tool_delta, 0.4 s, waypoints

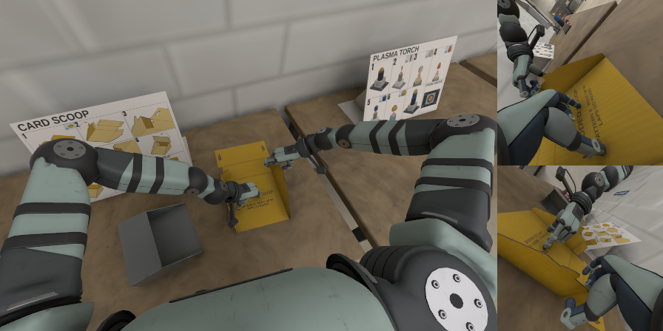R 96 617 376, -28 96 0, -96 -28 -4, 31, tips 13 9 91, 13 70 91, 5 36 63, -8 34 55. L 2 653 262, 1 100 1, -85 1 -53, 49, tips 12 4 104, 12 -79 106, 5 -37 61, -9 -34 54. Base. Head -13 58. Camera 666, 0 85 53, 100 0 0

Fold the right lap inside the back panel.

R499500501500500500499t499500500i500500500m500500500r500500500 L499499501500500500501t501500500i501497499m500500500r500500499 B500500500
